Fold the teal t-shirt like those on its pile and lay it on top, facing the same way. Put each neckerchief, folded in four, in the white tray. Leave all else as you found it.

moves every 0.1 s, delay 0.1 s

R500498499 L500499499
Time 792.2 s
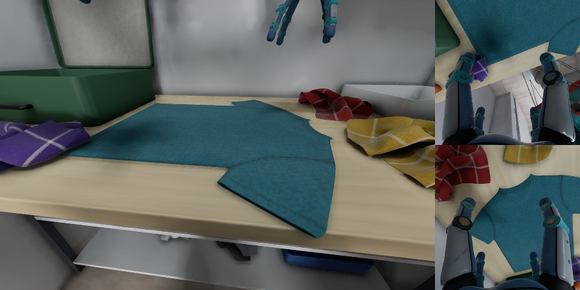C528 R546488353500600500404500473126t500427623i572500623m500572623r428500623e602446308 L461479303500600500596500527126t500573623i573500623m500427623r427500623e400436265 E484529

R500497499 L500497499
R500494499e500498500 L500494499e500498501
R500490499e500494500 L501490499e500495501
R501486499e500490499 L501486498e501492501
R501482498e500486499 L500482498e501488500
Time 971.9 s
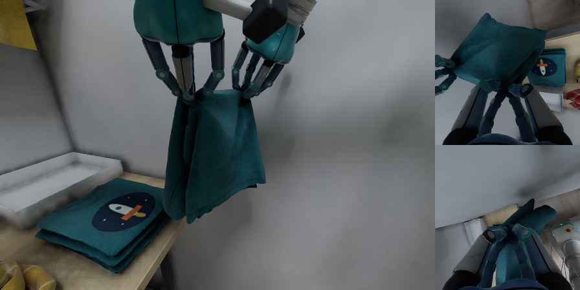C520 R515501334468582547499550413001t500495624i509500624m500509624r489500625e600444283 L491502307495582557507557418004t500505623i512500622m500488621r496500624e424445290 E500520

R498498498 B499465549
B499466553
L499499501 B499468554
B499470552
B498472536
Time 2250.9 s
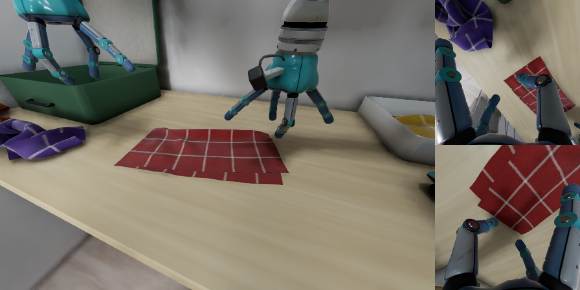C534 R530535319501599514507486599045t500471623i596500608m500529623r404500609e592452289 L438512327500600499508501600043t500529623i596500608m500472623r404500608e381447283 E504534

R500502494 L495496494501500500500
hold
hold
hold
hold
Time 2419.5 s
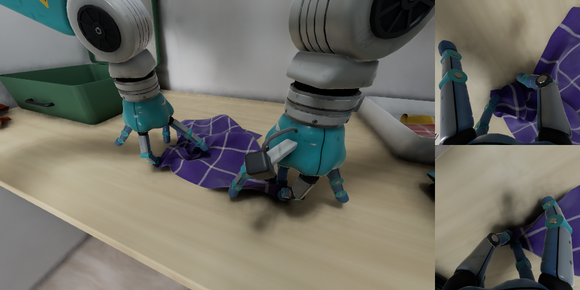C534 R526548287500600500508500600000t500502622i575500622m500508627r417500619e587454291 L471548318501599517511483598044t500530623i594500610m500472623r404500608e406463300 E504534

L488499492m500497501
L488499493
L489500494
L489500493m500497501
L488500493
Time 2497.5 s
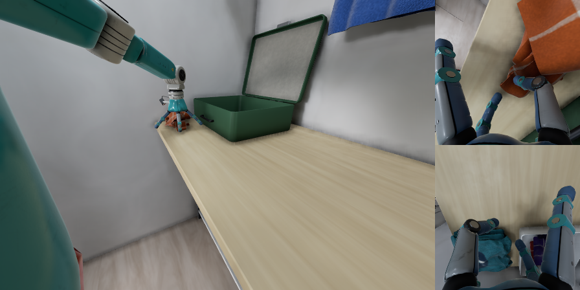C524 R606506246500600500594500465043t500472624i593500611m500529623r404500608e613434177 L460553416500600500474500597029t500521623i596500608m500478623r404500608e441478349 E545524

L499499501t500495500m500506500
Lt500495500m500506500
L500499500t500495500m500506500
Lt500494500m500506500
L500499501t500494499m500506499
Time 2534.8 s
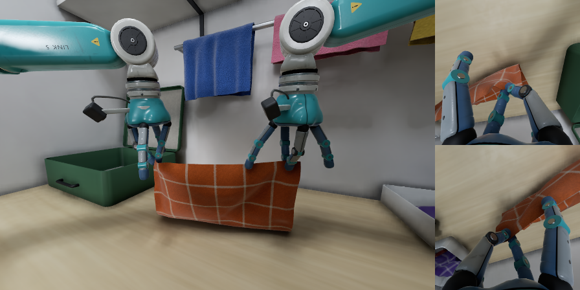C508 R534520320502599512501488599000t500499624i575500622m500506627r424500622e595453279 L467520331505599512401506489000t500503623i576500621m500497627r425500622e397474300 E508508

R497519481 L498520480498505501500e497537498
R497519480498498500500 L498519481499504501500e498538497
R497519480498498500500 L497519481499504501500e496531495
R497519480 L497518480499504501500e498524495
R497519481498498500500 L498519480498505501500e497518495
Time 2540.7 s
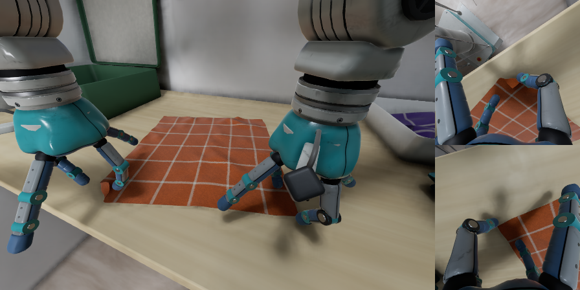C534 R526545284500600500480500598046t500470623i596500609m500530623r405500610e592460290 L455544292501600500401501517047t500531623i597500608m500470623r404500609e383496282 E504534

R501480501 L497481500500512500500
R500482505500502500500 L499482505500515500500
R500484509500503500500 L501484508500516500500
R500485512500503500500 L502485511500516500500
R500486514500503500500 L502487513500516500500
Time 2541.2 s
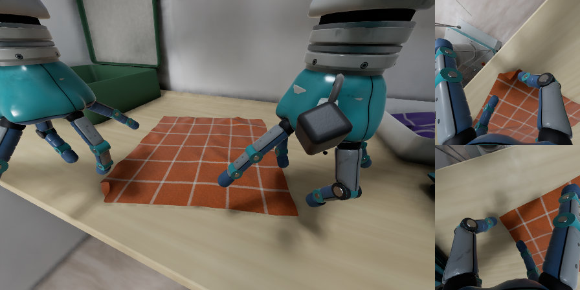C534 R526535286500600500483500599050t500468623i596500609m500532623r405500610e594454288 L454534293501600500408501540050t500532623i597500608m500468623r404500609e382489284 E504534

R499487517500503500500 L503488514500517500500
R499490518500502500500 L504490515500516500500
R500492518500502500500 L504492515500516500500
R500494517500503500500e498497500 L503495515501516500500
R500496517501503500500e498496500 L503496515501517500500
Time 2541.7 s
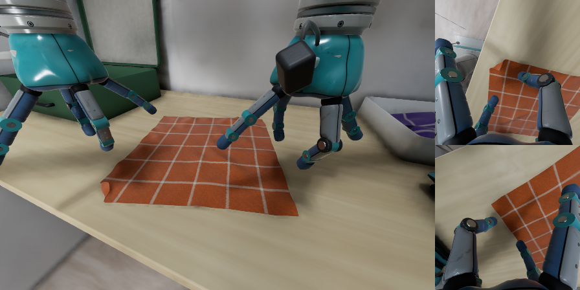C534 R526530295500600499488501599050t500468623i596500609m500532623r405500610e594451288 L456529301501600499425501566050t500532623i597500608m500468623r404500609e385485287 E504534

R499498515500503500500 L503497514500516500500
R500498515500503500500 L503498514500516500500
R500499515500504500500 L503499514500516500500
R499499514500504500500 L502500514501516500500
R499500515501503500500 L502500514501516500500
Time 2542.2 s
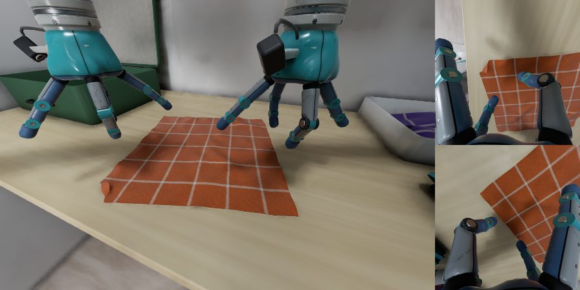C534 R526529305500600499494501600050t500468623i596500609m500532623r405500610e593451288 L457528310500600499449501586050t500532623i597500608m500468623r404500609e388484290 E504534

R500501515501503500500 L503500514500516500500
R500501515500504500500 L503501515500516500500
R500502516500504500500 L503502516500517500500
R499503516500504500500 L502503516501517500500
R500504515500503500500 L503504515501516500500
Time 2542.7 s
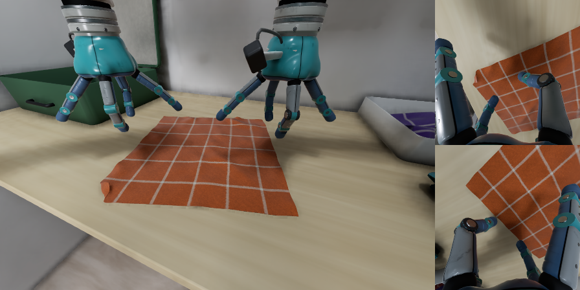C534 R526530313500600499501501600050t500468623i596500609m500532623r405500610e591454289 L459529319500600499478501598050t500532623i597500608m500468623r404500609e392483292 E504534

R500505514501503500500 L503505514500514500500
R500505513501503500500 L503505513500513500500
R500504510500502500500 L502504510501510499500
R500502507500502500500 L501503507501507499500
L500501503500504500500
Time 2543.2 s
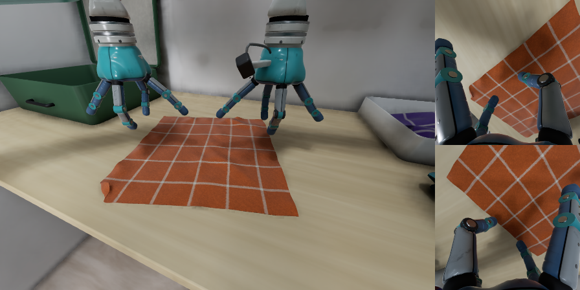C534 R526533321500600499507501600050t500468623i596500609m500532623r405500610e588457291 L461533326501600500504500600050t500532623i597500608m500468623r404500609e395484294 E504534

R500499500
R500499499
hold
L500499500
R500502499 L500501500
R500505499 L500504501
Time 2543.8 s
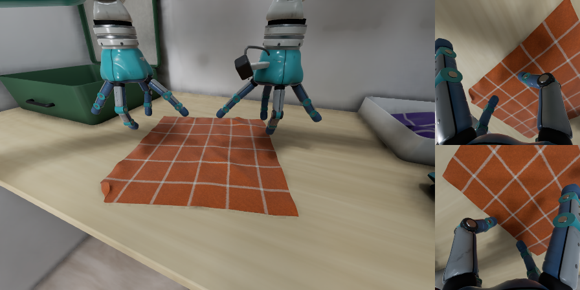C534 R526534322500600500508500600050t500468623i596500609m500532623r405500610e588458291 L461533328501600500507500600050t500532623i597500608m500468623r404500609e396484294 E504534

R500508500 L500509502
R501511500 L501512502
R501514499500501500500 L501514501
R501515499 L501515501
R501516499 L500515501
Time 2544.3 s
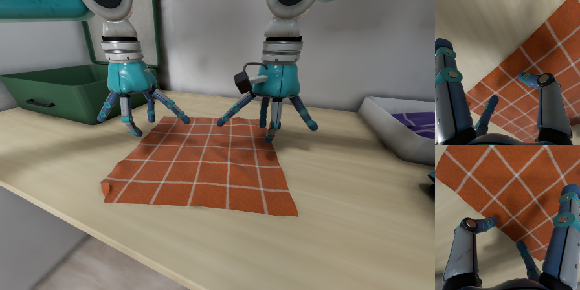C534 R526540322500600500509500600050t500468623i596500609m500532623r405500610e587461291 L461539329501600500507500600050t500532623i597500608m500468623r404500609e397487294 E504534

R500516500 L500515500
R500514500 L500515499
R500512499 L500513499
R500509499 L500509499
R500507499 L500506499
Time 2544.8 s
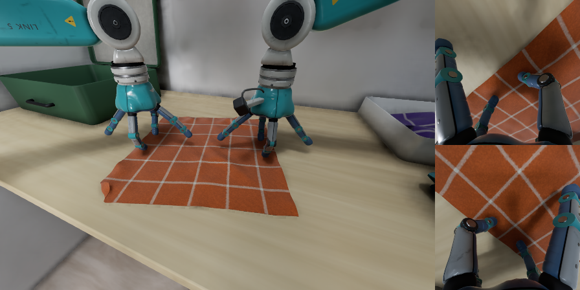C534 R526548322500600499509501600050t500468623i596500609m500532623r405500610e586467292 L461548329501600500507500600050t500532623i597500608m500468623r404500609e398491293 E504534

R500503499500501500500
L500501499
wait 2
Rt500504500m500496500r498500498 Lt500496500m500504500
hold
Rt500504500 Lt500496500
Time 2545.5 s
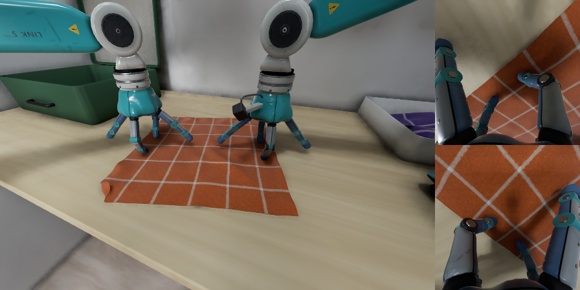C534 R526550323500600500510500600049t500469623i596500609m500531623r405500610e586468292 L461550329501600500507500600049t500531623i597500608m500469623r404500609e398492293 E504534

Rt500504500m500496500 Lt500496501m500504501
Rt500504500m500496500 Lt500496501
Rt500504500r498500498 Lt500496500m500504500
Rt500504501m500496501 L499501499t500494500m500505500
Rt500504501 Lm500505500
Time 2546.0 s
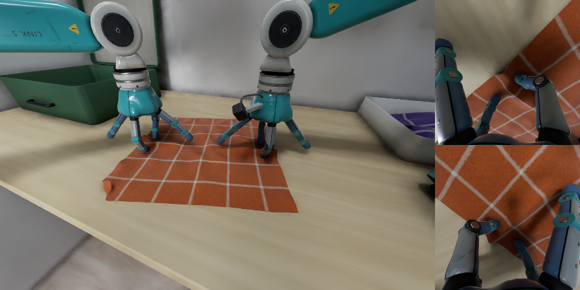C534 R526550323500600500510500600037t500475623i596500609m500526622r406500610e586468292 L461549329501600500507500600038t500525623i597500608m500474623r404500609e398492294 E504534

Rt500504500m500496500 Lt500495500m500504500
Rt500505500m500495500 Lt500495500m500505500
Rt500505500m500495500 Lt500495500
Rt500504500m500496500 Lt500495500m500504500
Rt500504500m500496500 Lt500495500m500504500
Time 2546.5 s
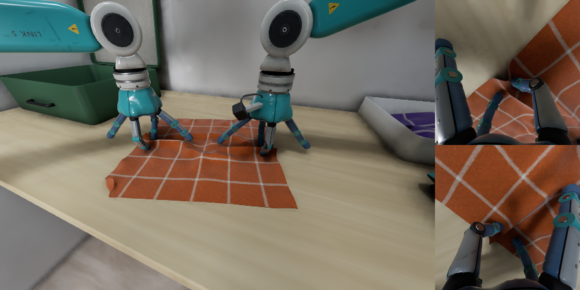C534 R526550323500600500510500600025t500482623i596500609m500520623r406500610e586468292 L461549329501600500507500600023t500517623i597500608m500480623r404500609e398492293 E504534

Rt500504500m500496500 Lt500496500m500504500
Rt500504500m500496500 Lt500496500m500504500
Rt500504500m500496500 Lt500496500m500504500
Rt500504501m500496501 Lt500496500m500504500
Rt500504501m500496501 Lt500496500m500504500
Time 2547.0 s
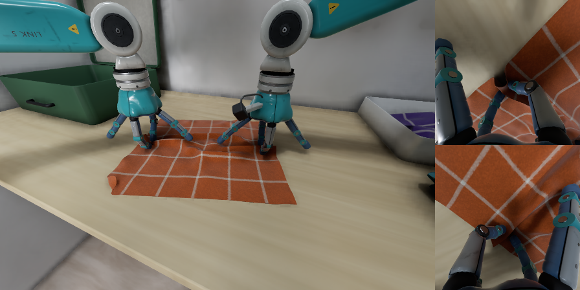C534 R526550323500600500510500600013t500488623i596500609m500515623r406500610e586468292 L461550329501600500507500600011t500510623i597500608m500486623r404500609e398492293 E504534

Rt500505500m500495500 Lt500496500m500504500
Rt500506499m500494499 Lt500496500m500504500
Rt500507496m500490495r498500498 Lt500496500m500505500
Rt500518489i496500503m500475484r501500500 Lt500495500m500505500
Rt500526480i495500504m500465471r503500502 Lt500495500m500505500
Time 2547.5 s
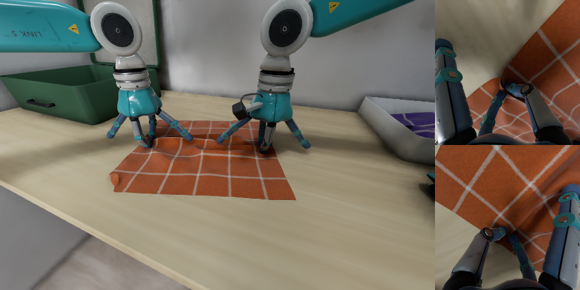C534 R526550323500600500510500600005t500492624i596500609m500511623r406500610e586467292 L461549329501600500507500600002t500505623i597500608m500490623r404500609e398492294 E504534

Rt500525479i495500504m500467470r505500504 Lt500495497i499500501m500508496
Ri495500504m500468471r504500503 Lt500483488i496500503m500525483r503500502
Rt500524480i495500504r503500502 Lt500473479i495500504m500536469r504500504
Ri494500504 Lt500470476i495500504m500539464r505500504
Ri494500504 Li495500504r505500504
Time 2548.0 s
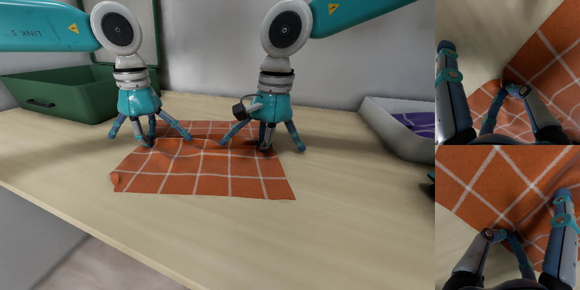C534 R526550323500600500510500600000t500496622i589500614m500506620r415500617e586468292 L461549329501600500507500600000t500504624i593500611m500491624r406500610e398492293 E504534

Ri494500504r499500499 Li495500504r505500504
Ri494500503 Li494500504r506500504
Ri494500503 Li494500504
Ri495500503r497500498 Li494500504r506500504
Ri495500502 Li494500503r506500503
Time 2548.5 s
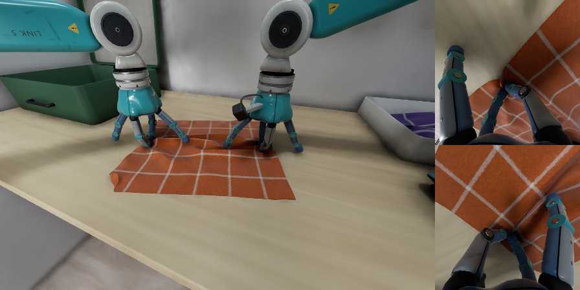C534 R526550323500600500510500600000t500496622i580500620m500506620r419500620e586468292 L461549329501600500507500600000t500504624i586500616m500491624r414500616e398492293 E504534

Li494500503r506500503
Lr506500503
Li495500502r505500503
hold
hold
